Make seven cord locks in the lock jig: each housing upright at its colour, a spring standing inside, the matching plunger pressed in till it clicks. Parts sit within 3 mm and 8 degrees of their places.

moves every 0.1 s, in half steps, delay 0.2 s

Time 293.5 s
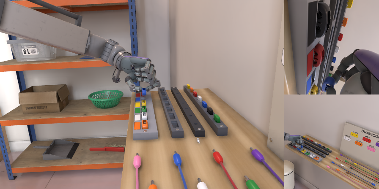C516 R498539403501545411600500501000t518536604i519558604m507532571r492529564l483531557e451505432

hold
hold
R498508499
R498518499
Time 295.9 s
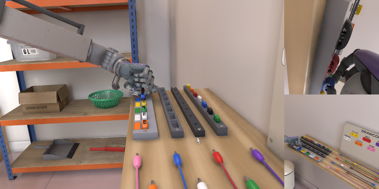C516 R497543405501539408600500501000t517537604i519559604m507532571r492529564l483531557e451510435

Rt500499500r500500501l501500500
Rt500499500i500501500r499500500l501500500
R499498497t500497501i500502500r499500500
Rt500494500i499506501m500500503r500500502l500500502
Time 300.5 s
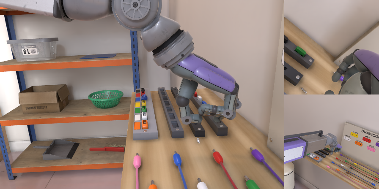C516 R525539339500600501600500500003t518532604i518564605m507536586r491531578l482532570e473483336

Rt500501500i500498500m500500501r500500499l500501501
Rt500499500i500499500m500500501
Rt500501500i500498500m500500499r500500499l501500500
Rt500501500i500499500m500501500r500500501l500500501
Rt500501500r500499500
R494502508500504500500t500501501r500500501
R486512531500514500500
R482520543498520499500
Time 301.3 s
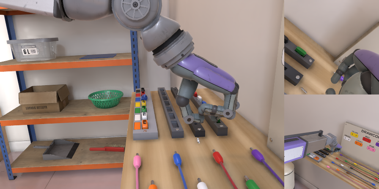C516 R525539339500600501600500500000t518534603i519561604m507536586r491531578l482532570e473483336

R487524529498514499500
R493526510500506500500r500500499
R498526499
R498522499
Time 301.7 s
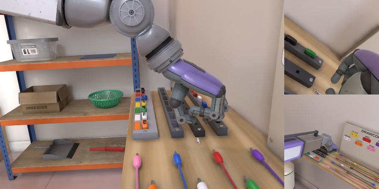C516 R523542345500600500600500491000t518535604i519561604m507537586r491531579l481532571e470486344

hold
hold
hold
R499500497
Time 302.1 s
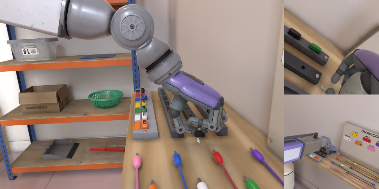C516 R523547345500600500600500490000t518535604i519561604m507537586r491531578l481532571e470489344

R499504497
R498508499
R498510499
R498510499
R498510499
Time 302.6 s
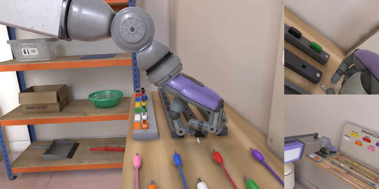C516 R523548345500600500600500490000t518535604i519561604m507537586r491531578l481532571e471490344

R498510499
R498508499
R498506499
hold
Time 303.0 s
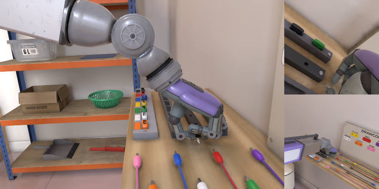C516 R523550345500600500600500490000t518535604i519561604m507537586r491531578l481532571e471492344

R498502499
R499502497
R497502496
R496504498
